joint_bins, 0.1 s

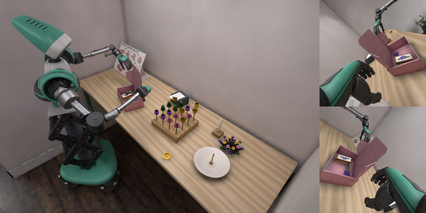R joints 46 54 -39 93 103 -59 -52, 535 -188 188, 18 26 -95, 35 88 31, 50, tips 15 15 124, 21 79 125, 4 80 125, -13 80 121, -27 81 109. L joints 32 57 -19 91 103 -66 -60, 522 281 186, 22 -23 -95, -39 87 -30, 53, tips 15 -11 124, 22 -79 125, 4 -79 126, -12 -80 122, -28 -82 109. Torso joints 315. Base. Camera 212 -1274 1026, 29 71 -64, 92 -38 -1

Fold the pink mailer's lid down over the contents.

132 124 127 121 130 122 138 132 128 128 128 128 128 128 128 128 128 128 128 128 128 128 128 134 124 124 121 129 122 138 134 128 129 128 128 126 128 128 128 128 128 128 128 128 128 128 128 128 128 128
